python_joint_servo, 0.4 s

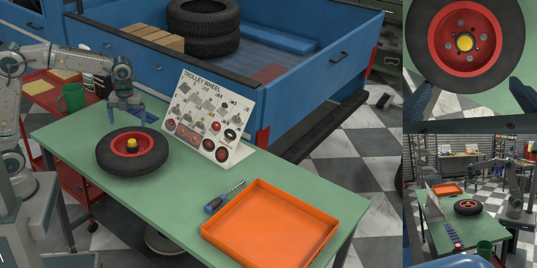R joints 63 11 -21 96 4 74 108, 136 -444 1107, 0 0 -100, -21 -98 0, 110. Torso joints 475. Base. Camera -1163 -579 1939, 82 -9 -57, -10 -99 1
arm.servo_j([1.093, 0.187, -0.360, 1.679, 0.071, 1.289, 1.888])
arm.gripper.move(0.110)
torso.move(0.475)
base.move(0.000, 0.000, 0.000)

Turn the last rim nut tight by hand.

arm.servo_j([1.091, 0.183, -0.362, 1.664, 0.070, 1.306, 1.889])
